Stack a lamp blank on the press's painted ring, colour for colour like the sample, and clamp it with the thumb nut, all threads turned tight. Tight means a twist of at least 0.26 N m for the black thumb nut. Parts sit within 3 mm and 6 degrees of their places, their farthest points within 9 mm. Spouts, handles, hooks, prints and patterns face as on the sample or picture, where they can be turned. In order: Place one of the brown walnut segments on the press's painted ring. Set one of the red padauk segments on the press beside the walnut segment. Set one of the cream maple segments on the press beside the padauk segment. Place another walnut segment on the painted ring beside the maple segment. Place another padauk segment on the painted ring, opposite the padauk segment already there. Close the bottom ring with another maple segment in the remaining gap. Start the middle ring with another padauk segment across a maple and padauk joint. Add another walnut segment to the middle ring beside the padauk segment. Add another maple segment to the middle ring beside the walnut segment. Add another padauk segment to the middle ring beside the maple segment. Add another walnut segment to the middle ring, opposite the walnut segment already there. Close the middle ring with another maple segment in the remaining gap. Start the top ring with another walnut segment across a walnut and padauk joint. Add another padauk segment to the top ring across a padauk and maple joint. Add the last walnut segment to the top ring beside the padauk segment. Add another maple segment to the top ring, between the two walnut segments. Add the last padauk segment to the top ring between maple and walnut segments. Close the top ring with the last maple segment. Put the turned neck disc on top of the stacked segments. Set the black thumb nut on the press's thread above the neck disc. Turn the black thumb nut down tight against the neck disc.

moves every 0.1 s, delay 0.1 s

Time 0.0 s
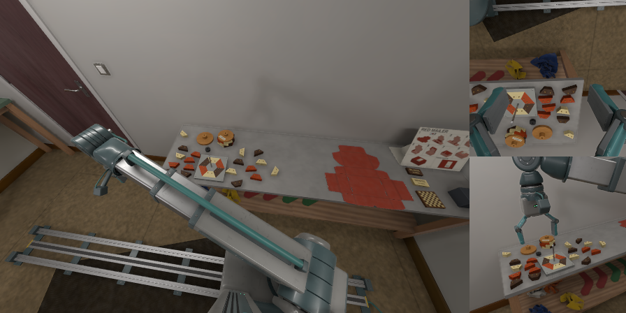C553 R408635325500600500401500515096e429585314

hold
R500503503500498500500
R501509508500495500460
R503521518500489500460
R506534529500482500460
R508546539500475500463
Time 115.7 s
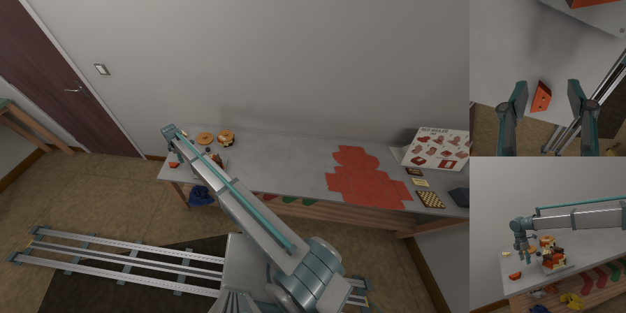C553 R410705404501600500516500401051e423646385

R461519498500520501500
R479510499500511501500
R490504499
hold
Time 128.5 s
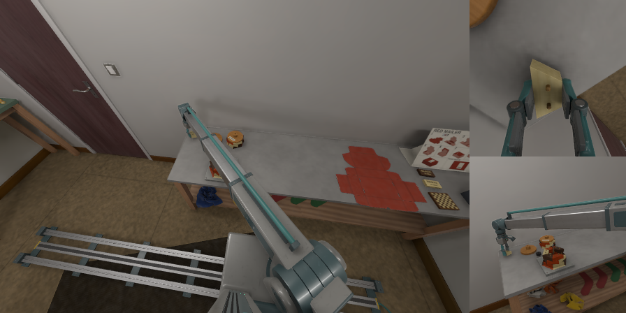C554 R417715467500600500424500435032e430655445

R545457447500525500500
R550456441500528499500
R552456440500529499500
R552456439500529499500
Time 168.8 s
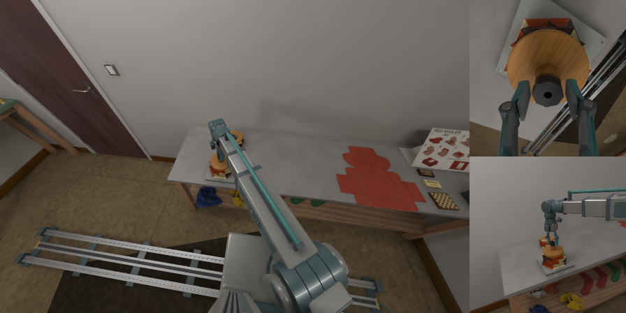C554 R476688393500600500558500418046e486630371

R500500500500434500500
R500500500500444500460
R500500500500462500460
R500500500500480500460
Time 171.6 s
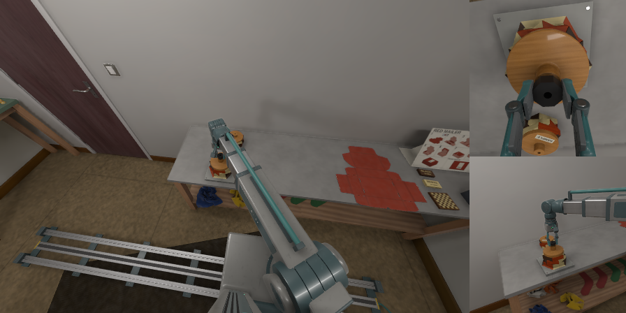C554 R476688393500600500409500541035e486630370

R500500500499574500500
R500500500499574500500
R500500500499575500500
R500500500499575500500
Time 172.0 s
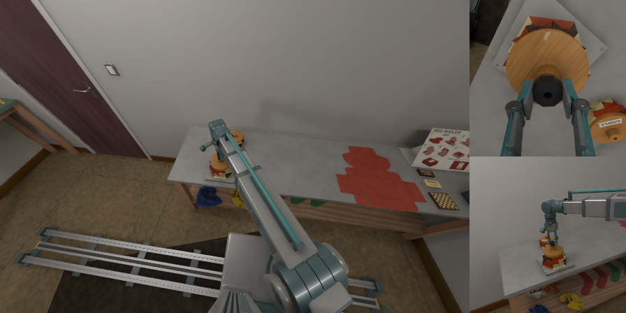C554 R476688393500600500468500595035e486630370

R500500500499575500500
R500500500500573500500
R500500500500567500500
R500500500500556501500
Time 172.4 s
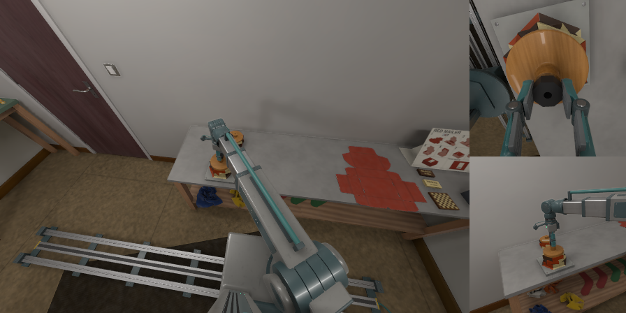C554 R476688393500600500548500588035e486630370

R500500500500538501500
hold
hold
hold
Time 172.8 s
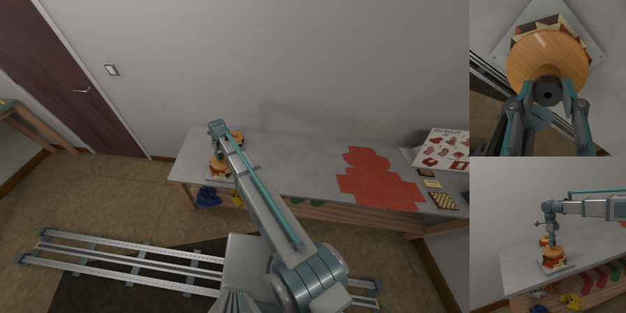C554 R476688393500600500579500561035e486630370

hold
hold
R500500500500500501511
hold
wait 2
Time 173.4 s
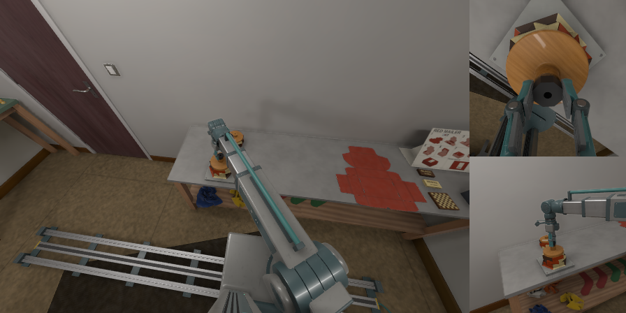C554 R476688393500600500580500560038e486630370

hold
hold
R500500500500492500500
R500500500500478500500
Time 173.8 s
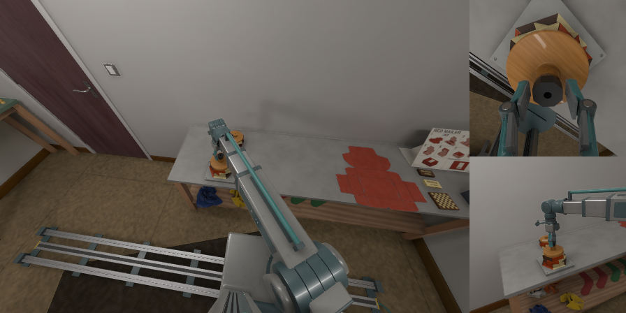C554 R476688393500600500579500561046e486630370

R500500500500460500500
R500500500500444500500
R500500500500433500500
R500500500500428500500
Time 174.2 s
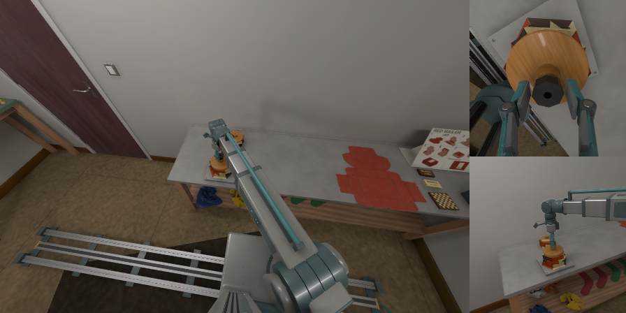C554 R476688393500600500537500593046e486630370

R500500500500426500500
R500500500500425500500
R500500500500425500500
R500500500500425500500
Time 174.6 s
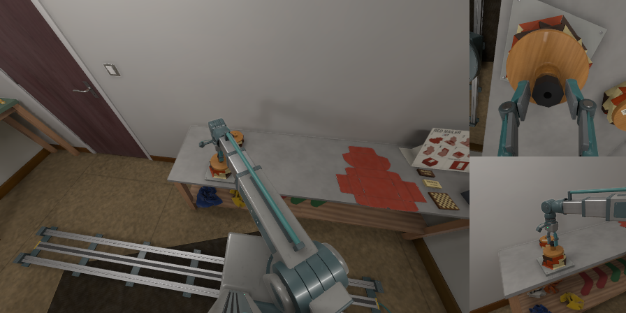C554 R476688393500600500457500590046e486630371

R500500500500426500500
R500500500500426500500
R500500500500426500500
R500500500500425500500
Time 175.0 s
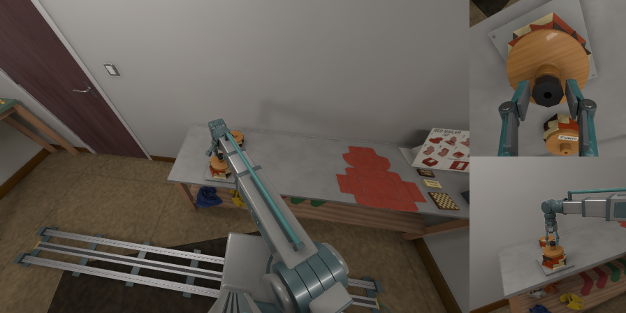C554 R476688393500600500405500530046e486630371

R500500500500425500500
R500500500500425500500
R500500500500426500500
R500500500500426500500
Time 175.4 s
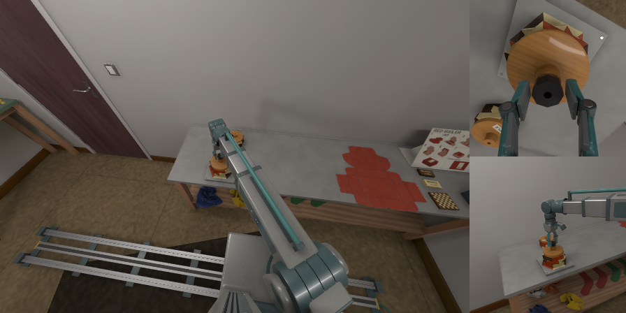C554 R476688393500600500414500449046e486630371

R500500500500426500500
R500500500500425500500
R500500500500425500500
R500500500500425500500
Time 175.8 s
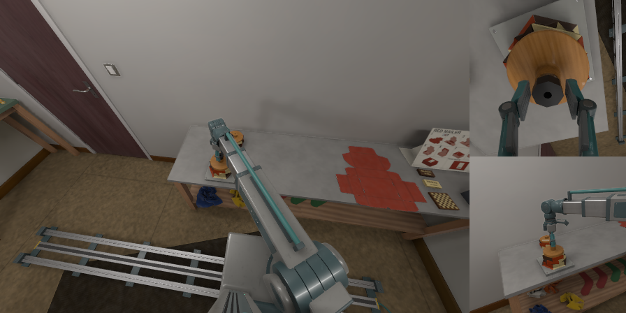C554 R476688393500600500479500402046e486630371

R500500500500425500500
R500500500500426500500
R500500500500426500500
R500500500500426500500
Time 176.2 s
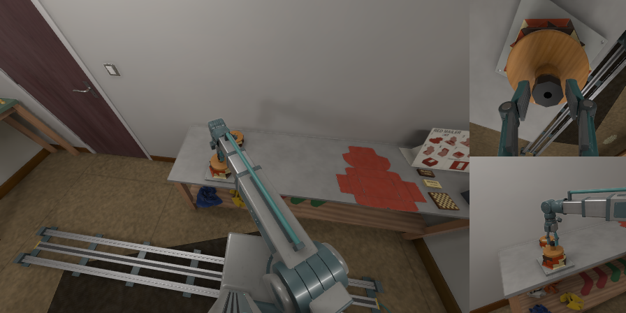C554 R476688393500600500558500418046e486630370

R500500500500430500500
R500500500500437500500
R500500500500453500460
R500500500500471500460
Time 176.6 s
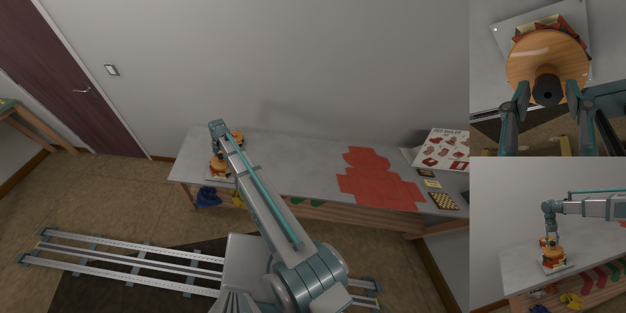C554 R476688393500600500597500476046e486630370

R500500500500487500460
hold
R500500500500499500464
hold
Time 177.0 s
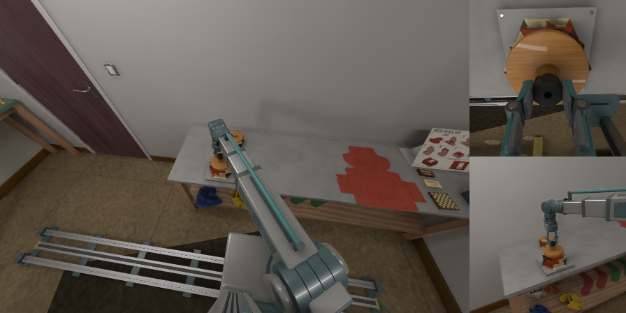C554 R476688393500600500599500488035e486630370

hold
hold
R500500500500508501500
R500500500500521501500
